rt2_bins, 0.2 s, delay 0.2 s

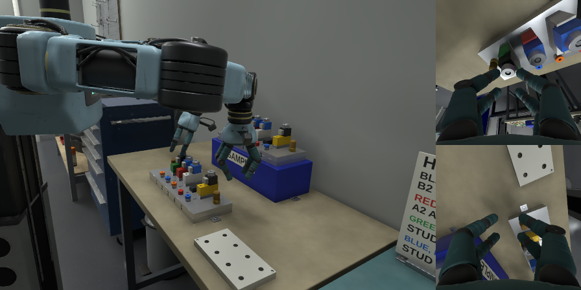R 467 -100 990, 0 0 -100, -100 4 0, 32, tips 19 -24 131, 19 24 131, -19 24 131, -19 -23 131. L 337 179 970, -36 7 -93, -19 -98 0, 25, tips 19 20 131, 19 -21 131, -19 -20 131, -19 20 131. Base. Camera 264 -788 1288, 20 93 -30, 98 -21 2

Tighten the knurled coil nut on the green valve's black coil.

0 128 128 128 128 128 128 182 128 128 128 128 128 128 128 128 128 128 128 128 132 124 128 129 128 218 198 128 128 128 128 128 128 128 128 128 128 128 128 128 128 128
